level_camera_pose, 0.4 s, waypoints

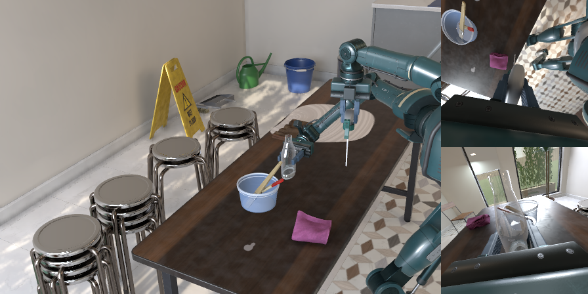R 199 951 1755, -55 9 -83, -84 -1 55, 48. L 351 659 1456, 1 100 1, 95 0 -32, 26. Camera 1800, -2 45 89, 100 5 0
R550738689445509417416499555048 L588665614501600501595500468026

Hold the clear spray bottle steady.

R568738671464509407407499536038 L588665614500600501595500468000
